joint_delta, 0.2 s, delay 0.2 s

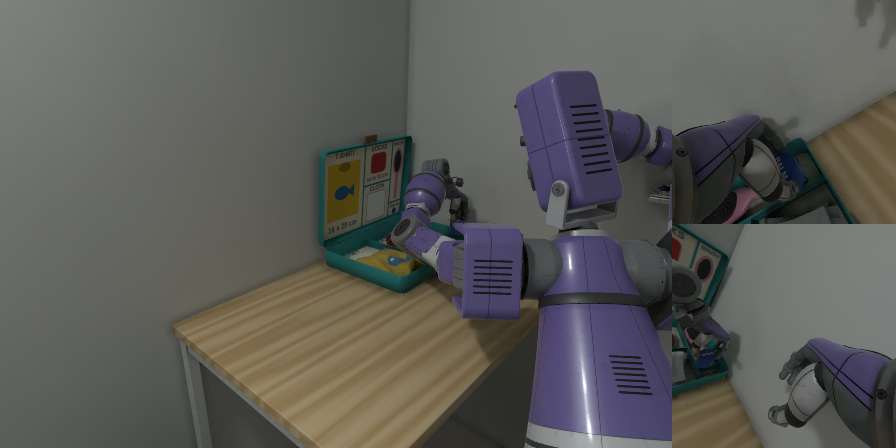R joints 162 27 -83 108 75 -99 83, 524 -33 292, 25 -3 -97, 96 -10 25, 41, tips 15 19 124, 21 75 126, 4 75 125, -13 76 122. L joints 113 25 -40 63 68 -86 -10, 692 138 105, -7 -8 -99, -79 61 0, 40, tips 15 -21 124, 21 -74 125, 4 -77 125, -13 -70 122. Torso joints 245. Base. Camera -707 374 581, 94 12 -33, 12 -99 -2

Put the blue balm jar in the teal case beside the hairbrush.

R500500500500500500500501t500500500i500500500m500500500r500500500 L507461489478483515511485t502483497i500511498m500507498r500500500 B500500500
